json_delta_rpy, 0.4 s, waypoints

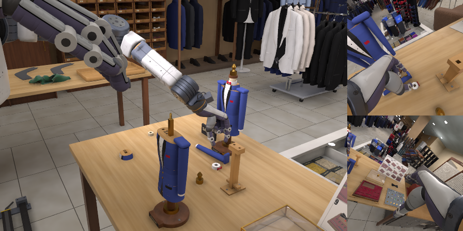R 448 -431 1367, 32 11 -94, 89 32 34, 96, tips 15 -12 123, 21 106 124, 4 106 125, -13 107 122, -28 104 102. L 719 258 955, 12 -24 -96, -87 -50 1, 23, tips 15 -20 124, 15 -73 125, 6 -43 74, -10 -40 66, -22 -39 59. Camera 551 -670 1458, 1 92 -40, 100 -1 0

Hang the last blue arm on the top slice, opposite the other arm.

{"right": {"position": {"x": 0.3, "y": -0.6, "z": -0.3}, "rotation": {"roll": 0.1, "pitch": 0.0, "yaw": 0.0}, "thumb": {"thumb_x": -0.1, "thumb_y": 0.0, "thumb_z": 0.0}}, "left": {"position": {"x": 15.3, "y": 37.7, "z": -44.3}, "rotation": {"roll": 5.2, "pitch": 2.1, "yaw": 10.4}, "thumb": {"thumb_x": 0.1, "thumb_y": 0.1, "thumb_z": 0.0}, "index": {"index_x": 0.1, "index_y": 0.0, "index_z": -0.1}, "ring": {"ring_x": -0.1, "ring_y": -0.1, "ring_z": 0.4}, "little": {"little_x": 0.4, "little_y": -0.5, "little_z": -0.1}}}
